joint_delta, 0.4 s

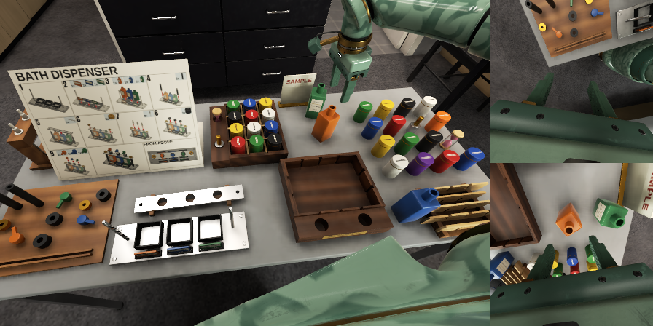R joints 98 60 -99 79 -126 102 89, 526 -461 187, -2 -12 -99, 98 -20 0, 59. L joints 126 77 -107 109 140 -120 28, 421 414 311, 0 1 -100, -71 -71 -1, 60. Torso joints 311. Base. Head -22 55. Camera 143 -27 585, 53 -21 -82, -38 -93 0

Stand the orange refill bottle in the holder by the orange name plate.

R456451537407481576862500 B500500500
